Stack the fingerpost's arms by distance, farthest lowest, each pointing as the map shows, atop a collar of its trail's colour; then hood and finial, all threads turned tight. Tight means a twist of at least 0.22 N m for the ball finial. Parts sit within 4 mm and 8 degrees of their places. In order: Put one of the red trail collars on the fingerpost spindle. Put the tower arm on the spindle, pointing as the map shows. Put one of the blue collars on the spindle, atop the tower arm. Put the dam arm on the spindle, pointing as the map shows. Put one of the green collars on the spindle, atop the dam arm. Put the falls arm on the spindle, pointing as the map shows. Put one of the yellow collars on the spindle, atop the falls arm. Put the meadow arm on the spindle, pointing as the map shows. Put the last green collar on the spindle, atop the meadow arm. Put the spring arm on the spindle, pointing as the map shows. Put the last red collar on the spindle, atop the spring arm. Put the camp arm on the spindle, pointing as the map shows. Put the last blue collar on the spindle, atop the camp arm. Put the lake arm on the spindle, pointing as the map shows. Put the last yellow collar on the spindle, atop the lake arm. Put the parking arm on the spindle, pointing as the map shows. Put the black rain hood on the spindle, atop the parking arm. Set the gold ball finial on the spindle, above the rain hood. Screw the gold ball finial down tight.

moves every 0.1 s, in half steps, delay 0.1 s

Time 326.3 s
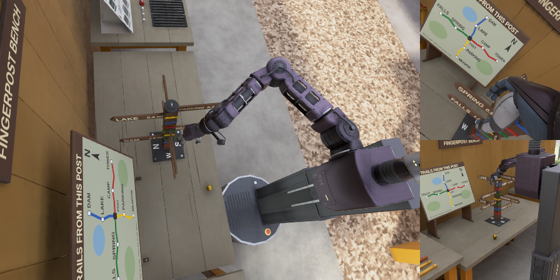C566 R526727332501600495402500480044t513511605i520568605m505568605r492534555l482533549e595662383

R548598461502476499500t500497500i500502500m500502501r500500501l500500501
R548596461503476500500r500500501l500500501e493542488
R549596462503478500500e493546485
R549596462501478502500e492552481
R551596464501478502500e494554479
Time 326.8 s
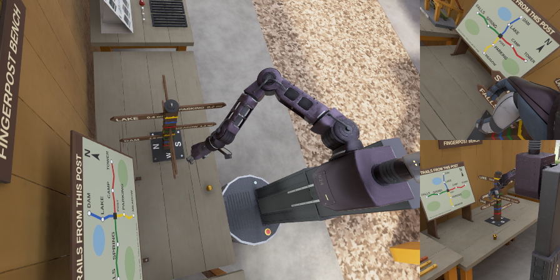C566 R538753322502600497408501460047t513510605i520569605m505569606r492534556l482533550e593673380

R551594464501480502500
R551596464501480502500
R548596464503480503500
R551596464503482503500
R549594465501484502500
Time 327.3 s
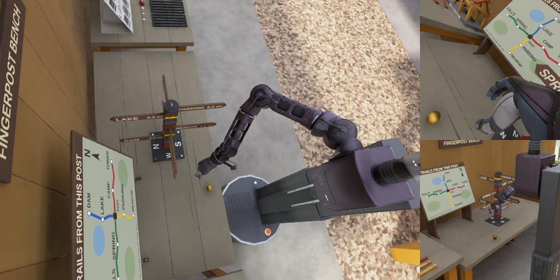C566 R550778314501600499417500444047t513509605i520569605m505569606r492534556l482533550e593689374

R548594467501484502500
R543586468501486502500
R539576471501490502500
R531558478
R523544484500498500500
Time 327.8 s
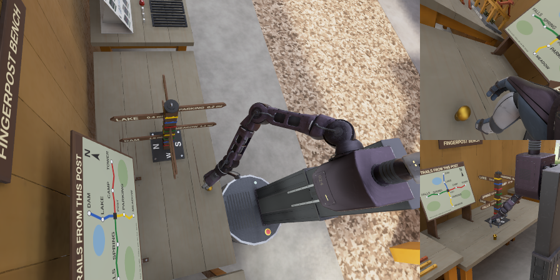C566 R561800306500600500424500434047t513509605i520569605m505569606r492534556l482533550e598707365

R517530489500498500500
R509518492
R505508493
hold
R502500499
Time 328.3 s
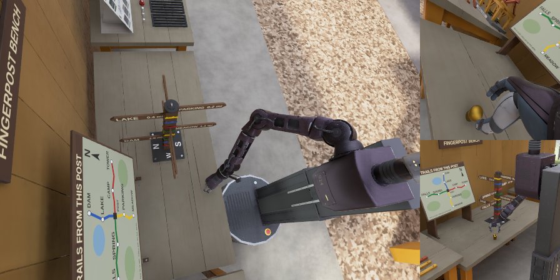C566 R564806304500600500425500434047t513509605i520569605m505569606r492534556l482533550e602714361

R500500500
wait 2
R500510500
R500524500
R502534499
R500538497
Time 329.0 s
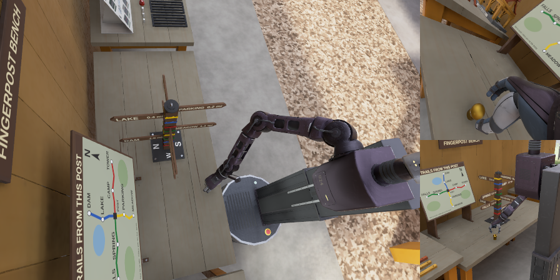C566 R564810304501600500425500434047t513509605i520569605m505569606r492534556l482533550e602715359

R499536498501500502500
R502530499t500507500i500494500m500494500
R503520500t500513500i500488500m500488500
R502512499i500488500m500487500
Rt500505499i500498500m500497499
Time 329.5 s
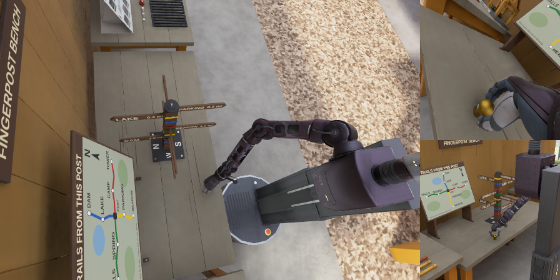C566 R564817304500600500425500434032t513517605i520561605m505562606r492534556l482533550e606721353

Rt502519495i499492498m500492497r500500498l500500498
Rt504535485i498484495m499485493
Rt506543477i498478492m499479490r500500497l501500498
Rt505540479i498477492l501501498
Rt505540478i497475491m500476489r500500498
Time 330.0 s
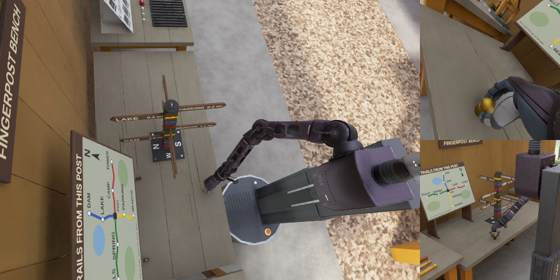C566 R564818304500600500425500434024t513523603i520560605m504559605r492534553l482533548e606722353

Rr500500498l501500498
Rt505538479i496476491m500478490r500500498l500500498
Rt504537482i498479493m498480492r500500498
Rt503533485i498482494m498483493r500500498l500500498
Rt503529488i498484495m499485494r500500498
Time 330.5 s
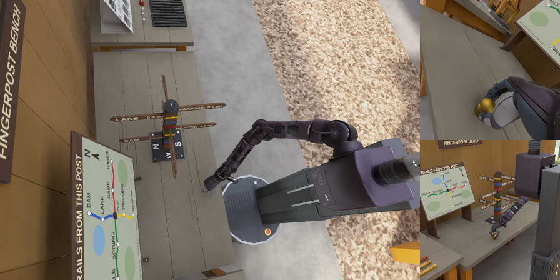C566 R564818304500600500425500434024t513522604i521559605m505559605r492534550l482533545e606722353

Rt503525490i497486496m500486495r500500498l500501498
Rt502523492i498487496m500487495r500501498
R500498500t502522493m499488496
R498498501t503527490i498485496m499486495l500501499
Rt503530488i498484495m499485494r500501499
